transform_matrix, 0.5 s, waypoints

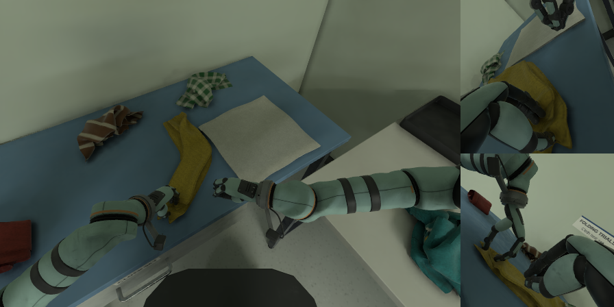R 356 31 867, 22 58 -79, 27 74 62, 0, tips 12 35 104, 18 42 105, 3 41 105. L 340 161 814, 4 -1 -100, -94 34 -4, 21, tips 13 -22 104, 18 -56 105, 4 -55 105. Base. Head 0 48. Camera 131 0 1365, 57 0 -82, 0 -100 0
right matrix: -0.937 0.274 0.218 0.356 0.350 0.738 0.577 0.031 -0.002 0.617 -0.787 0.867; gripper: 0.000; thumb: 0.012 0.035 0.104; index: 0.018 0.042 0.105; middle: 0.003 0.041 0.105
left matrix: -0.342 -0.939 0.036 0.340 -0.940 0.342 -0.008 0.161 -0.005 -0.036 -0.999 0.814; gripper: 0.021; thumb: 0.013 -0.022 0.104; index: 0.018 -0.056 0.105; middle: 0.004 -0.055 0.105
base: 0.000 0.000 0.000
head: 0.000 0.839

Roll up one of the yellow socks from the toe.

right thumb: 0.013 0.038 0.103; index: 0.017 0.040 0.105
left matrix: -0.342 -0.939 0.034 0.345 -0.940 0.342 -0.007 0.158 -0.004 -0.034 -0.999 0.813; gripper: 0.007; thumb: 0.013 -0.029 0.105; index: 0.018 -0.047 0.105; middle: 0.004 -0.047 0.105
